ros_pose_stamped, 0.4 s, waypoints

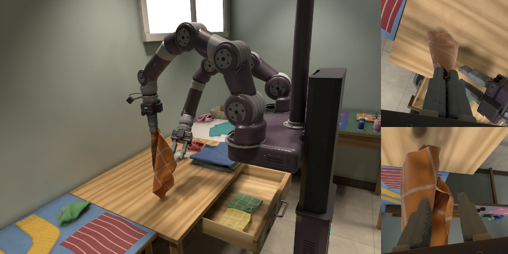R 441 71 984, -13 71 -69, -94 -31 -14, 37. L 489 153 1138, 1 0 -100, 27 -96 0, 7. Base. Camera -225 917 1485, 53 -78 -32, -84 -54 -7
right_pose: {position: {x: 0.4410, y: 0.0713, z: 0.9844}, orientation: {x: -0.761, y: 0.517, z: 0.273, w: 0.280}}
right_gripper: {position: 0.0368}
left_pose: {position: {x: 0.4895, y: 0.1533, z: 1.1379}, orientation: {x: 0.991, y: 0.136, z: 0.003, w: 0.002}}
left_gripper: {position: 0.0070}
base: {forward: 0.0000, left: 0.0000, turn_left: 0.000}

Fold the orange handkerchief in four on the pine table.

right_pose: {position: {x: 0.4367, y: 0.0895, z: 0.9695}, orientation: {x: -0.762, y: 0.516, z: 0.271, w: 0.282}}
left_pose: {position: {x: 0.4894, y: 0.1531, z: 1.1379}, orientation: {x: 0.991, y: 0.136, z: 0.003, w: 0.002}}
left_gripper: {position: 0.0046}
base: {forward: 0.0000, left: 0.0002, turn_left: 0.000}
